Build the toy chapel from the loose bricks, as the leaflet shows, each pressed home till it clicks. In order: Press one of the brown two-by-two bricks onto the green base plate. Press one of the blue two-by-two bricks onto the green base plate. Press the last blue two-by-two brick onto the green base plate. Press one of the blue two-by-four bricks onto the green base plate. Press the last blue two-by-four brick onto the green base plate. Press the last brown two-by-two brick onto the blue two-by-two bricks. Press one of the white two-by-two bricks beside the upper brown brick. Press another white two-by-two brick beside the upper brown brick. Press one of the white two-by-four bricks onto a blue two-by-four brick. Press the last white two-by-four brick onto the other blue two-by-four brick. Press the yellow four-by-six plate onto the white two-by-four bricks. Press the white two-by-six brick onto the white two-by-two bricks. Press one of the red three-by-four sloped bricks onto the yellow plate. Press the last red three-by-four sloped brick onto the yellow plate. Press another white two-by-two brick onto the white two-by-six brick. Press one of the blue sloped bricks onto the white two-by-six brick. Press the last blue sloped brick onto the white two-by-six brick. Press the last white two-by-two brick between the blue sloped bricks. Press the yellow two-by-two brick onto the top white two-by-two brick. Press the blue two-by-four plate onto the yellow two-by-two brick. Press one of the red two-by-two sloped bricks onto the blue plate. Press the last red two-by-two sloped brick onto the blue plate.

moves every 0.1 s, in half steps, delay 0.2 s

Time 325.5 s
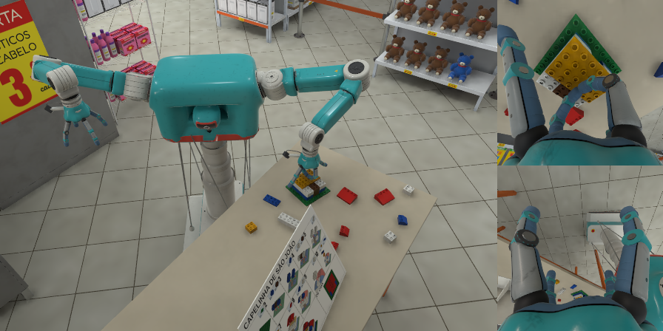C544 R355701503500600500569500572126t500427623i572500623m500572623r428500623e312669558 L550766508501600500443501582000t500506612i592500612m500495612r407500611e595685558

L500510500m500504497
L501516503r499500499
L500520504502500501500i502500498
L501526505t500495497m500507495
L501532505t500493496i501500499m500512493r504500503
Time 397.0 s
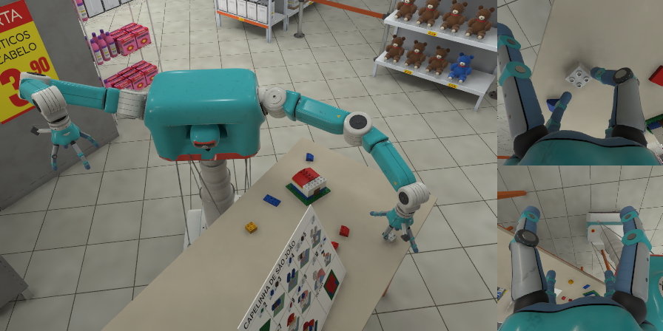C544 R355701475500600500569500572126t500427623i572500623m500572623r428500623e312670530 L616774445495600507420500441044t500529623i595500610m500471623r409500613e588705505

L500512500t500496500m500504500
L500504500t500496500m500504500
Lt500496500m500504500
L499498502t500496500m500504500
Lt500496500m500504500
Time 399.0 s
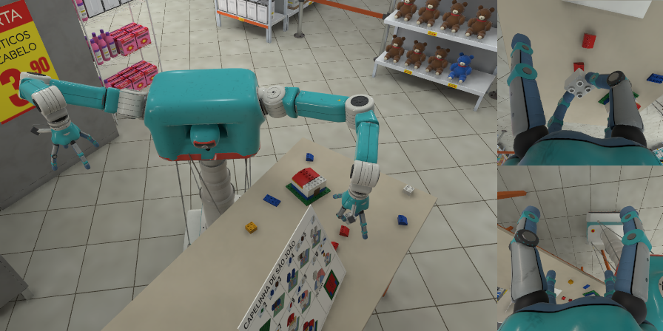C544 R355701475500600500569500572126t500427623i572500623m500572623r428500623e312670530 L571743440497600508408500461025t500519622i582500619m500480622r415500618e588689507

L482498499i496500502r504500502
Li495500502
L501496503499500502500i495500502r502500501
Lr503500501
B500500501
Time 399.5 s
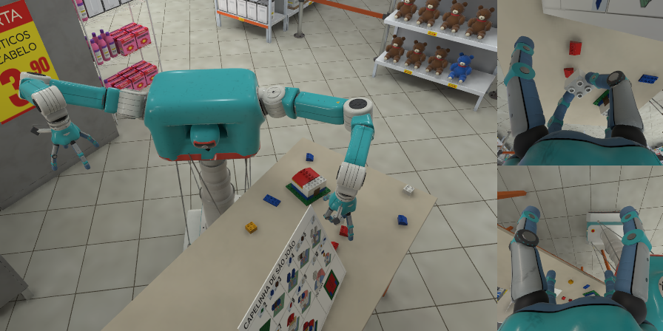C544 R355701475500600500569500572126t500427623i572500623m500572623r428500623e312670530 L564743439497600509406500465025t500519622i578500621m500480622r420500620e586689504

L500498500 B498500508
Lr503500501 B494500520
L502496504 B489500536
R502496504 L503496507 B485501549
L501498505 B482502560
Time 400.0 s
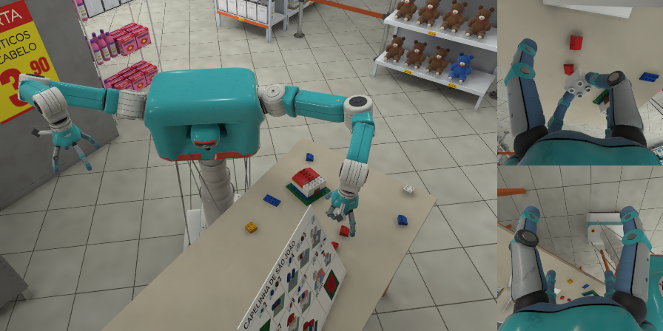C544 R357701473500600500567500574126t500427623i572500623m500572623r428500623e313670528 L567743444496600509408500462025t500519622i575500621m500480622r423500621e586689508

B480503570
R501498498 L502498501 B478504581
B477505587
L501496503 B477506594
B478508597
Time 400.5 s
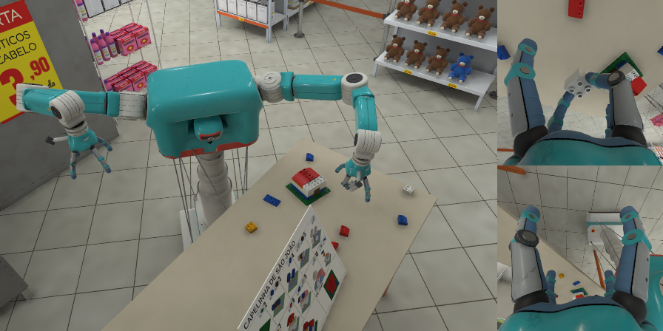C544 R372701467500600500552500586126t500427623i572500623m500572623r428500623e318670513 L584743479495600507416500445025t500519622i575500621m500480622r424500621e591689543

R503498499 L502498501500498500500 B480509593
L500498500 B482511583
B485513569
R497498501 L499498497 B489514554
L499498497 B493516535
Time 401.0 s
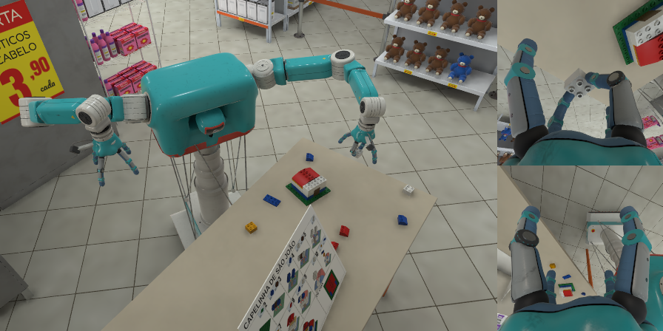C544 R393701461500600500531500595126t500427623i572500623m500572623r428500623e329669493 L596743520493600506431499427025t500519622i575500621m500480622r424500621e588689585

L500500496501502498500
R497498501 L498498496
hold
R497496505
hold
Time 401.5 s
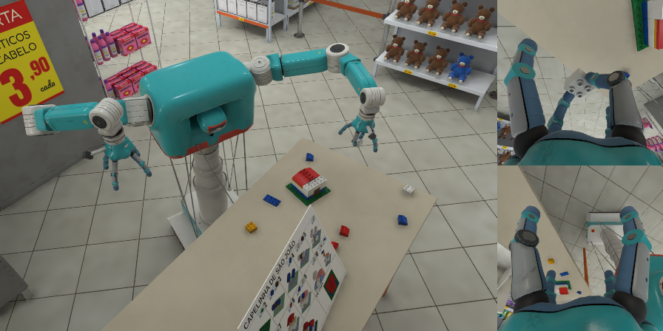C544 R401701457500600500524500597126t500427623i572500623m500572623r428500623e336670484 L599743532493600506437500422025t500519622i575500621m500480622r424500621e585689600

L499498497
hold
hold
hold
L488500493500502500500 B500500500
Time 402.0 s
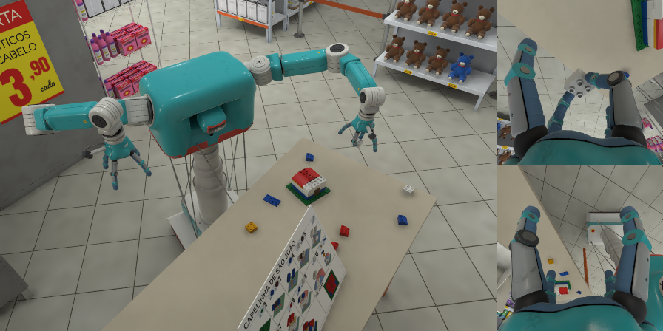C544 R401701458500600500524500597126t500427623i572500623m500572623r428500623e336670484 L599743532493600506437500422025t500519622i575500621m500480622r424500621e585689599

L473502483500504500500
L450508463500510500500
L426510453500514500500
R498496503 L410512444498514499500
L407516434500516500500
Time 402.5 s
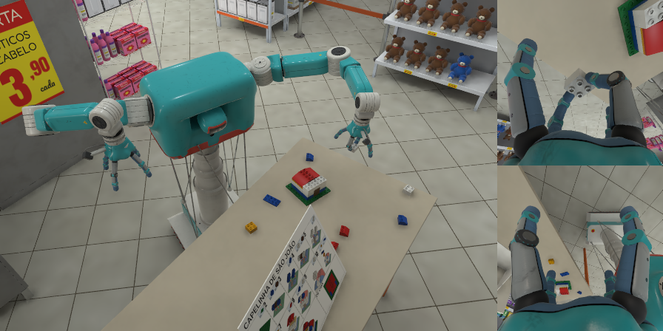C544 R401701457500600500524500597126t500427623i572500623m500572623r428500623e336670483 L592745526494600506433500426025t500519622i575500621m500480622r424500621e585690595

L405518433500518500500
L404516435500518500500
L406514439499516502500e473506425
L417512443499514502500e472504430
R499498502 L440512457498510499500e477512449
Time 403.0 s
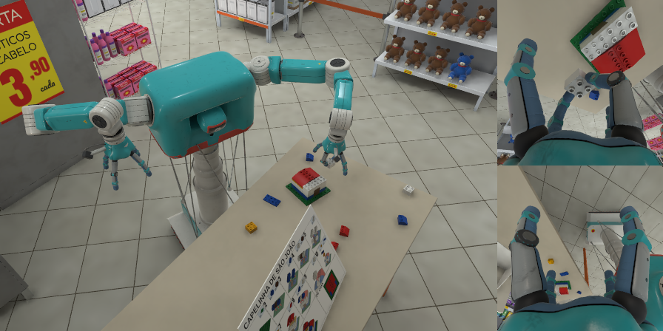C544 R401701458500600500524500597126t500427623i572500623m500572623r428500623e336670484 L567749509495600507422500437025t500519622i575500621m500480622r424500621e582693579

R498496503 L462510475498506499500e484512465
L482512491
L494512499
hold
hold
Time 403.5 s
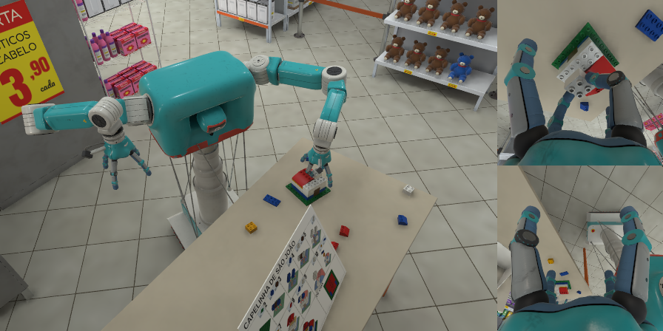C544 R401701458500600500524500597126t500427623i572500623m500572623r428500623e336669484 L555753501495600507418500442025t500519622i575500621m500480622r424500621e577695567

hold
hold
L501516498500502500500
L502534497
L501534498
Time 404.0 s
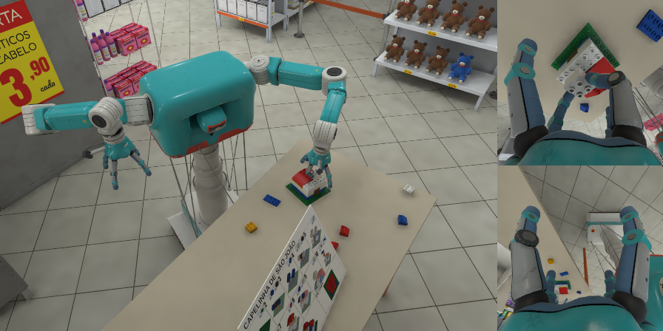C544 R401701458500600500524500597126t500427623i572500623m500572623r428500623e336669484 L555754500495600507418500442025t500519622i575500621m500480622r424500621e577696567

L500520500
L498510503
L498506503
hold
L501498503
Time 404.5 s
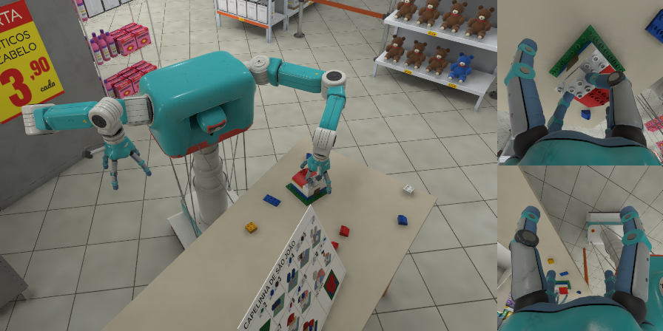C544 R401701458500600500523500597126t500427623i572500623m500572623r428500623e336669484 L555761500495600507418500443025t500519622i575500621m500480622r424500621e577700566

L501502503
L501506503
L500512504
L500518504
L500520504
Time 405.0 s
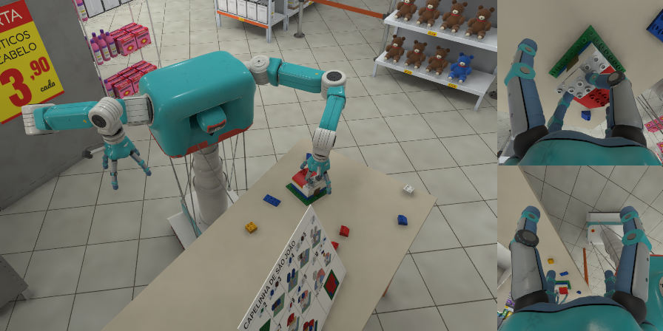C544 R401701458500600500523500597126t500427623i572500623m500572623r428500623e336669484 L555762500495600506418500443025t500519622i575500621m500480622r424500621e577700566

L500520504
hold
L500520504504500500500
hold
hold
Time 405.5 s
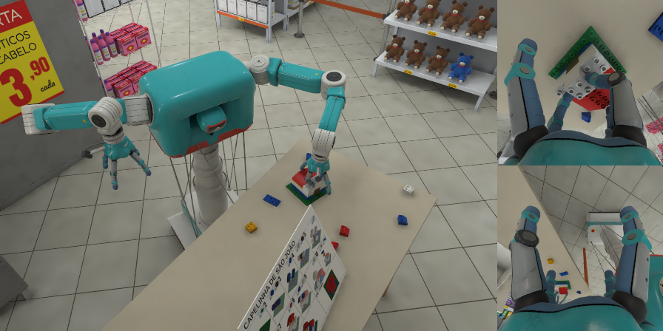C544 R400701458500600500523500597126t500427623i572500623m500572623r428500623e336669484 L555763500495600506418500443024t500518621i575500621m500480621r424500621e577701566

L500510504t500482490m500528484
L500504504500500500500t500494497m500511496
L501498503t500501500m500499500
L499496502t500502500m500498500
L499494502
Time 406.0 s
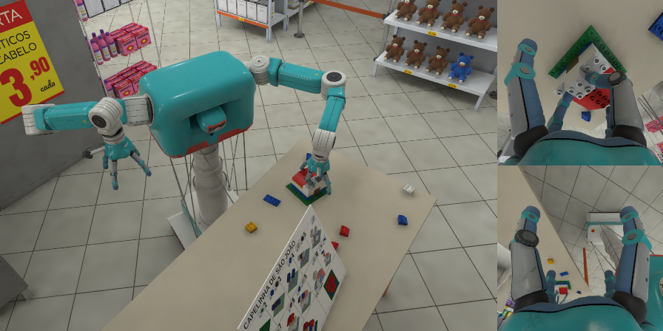C544 R401701458500600500524500597126t500427623i572500623m500572623r428500623e336669484 L555763500496600507418500443026t500520621i575500621m500480622r424500621e577701566

L499492502
L498478503i501500499r499500499
L499462509500496500500t500503500m500497500
R499498502 L502446532498486499500
L503442558497476498500t500504501i511500495m500496501r490500495
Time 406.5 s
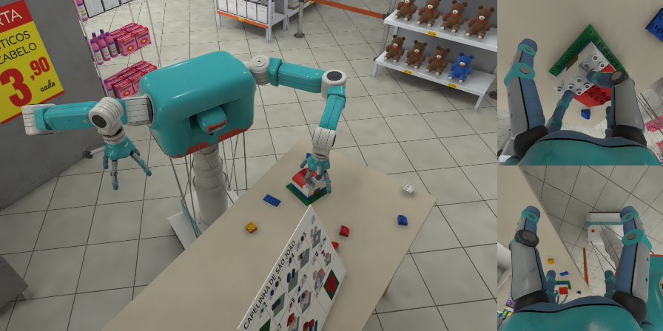C544 R401701458500600500524500597126t500427623i572500623m500572623r428500623e336669484 L555761500495600507418500443030t500522622i575500621m500478622r424500621e577700566

L506460590497462498500t500504501i511500494m500496501r488500494
L508484615497452498500i514500491r485500491
L509510629498446496500i510500493r489500492
L509532629498444496500t500502501m500498501r492500494e517486622
L508560622498446496500i504500497r495500496e508496615
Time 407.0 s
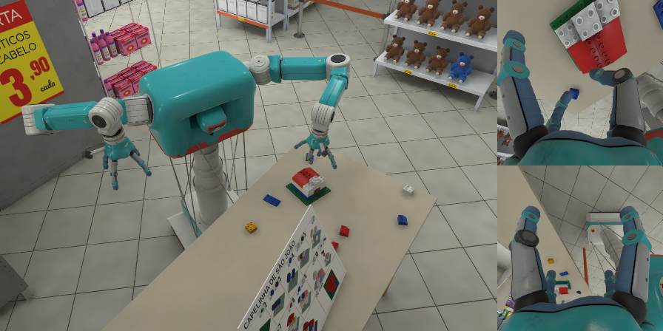C544 R401701458500600500523500597126t500427623i572500623m500572623r428500623e336669484 L557751522496600503440500420041t500527622i588500614m500473623r411500614e583692585

L507578612498452496500i504500497e499502598
L503570584499464497500
L501546552499478497500r499500499
L502522524501490498500
hold
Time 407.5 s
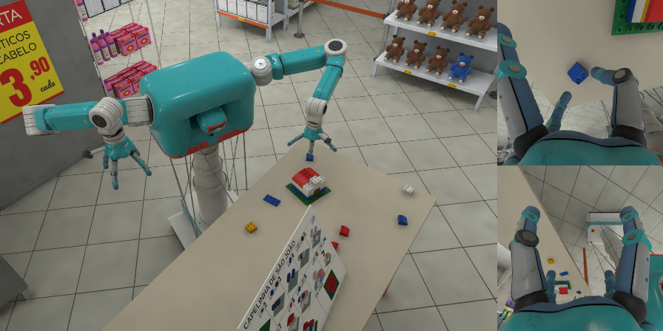C544 R401701458500600500523500597126t500427623i572500623m500572623r428500623e336670484 L558767550499600500478500402044t500529623i596500609m500471623r405500609e585691612

hold
L500498500500500500500
hold
L496506500
L493516500
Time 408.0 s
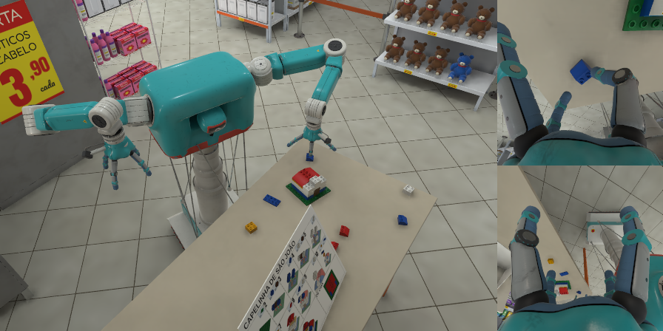C544 R401701458500600500523500597126t500427623i572500623m500572623r428500623e336670484 L558769551500600500481500402044t500529623i596500608m500471623r404500608e584692614

L495526501
L497530501
L500526500
L500518500t500495500m500505500
L500510500t500494500m500506500
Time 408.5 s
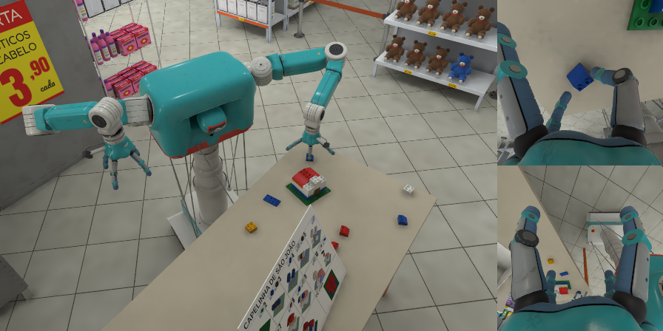C544 R401701458500600500524500597126t500427623i572500623m500572623r428500623e336670484 L557774551500600500481500402044t500529623i596500608m500471623r404500608e585695613

L499506502t500494500m500506500
Lt500494500m500506500
L499500502t500494500m500506500
L500498500t500494500m500506500
L500494500t500494497m500509496
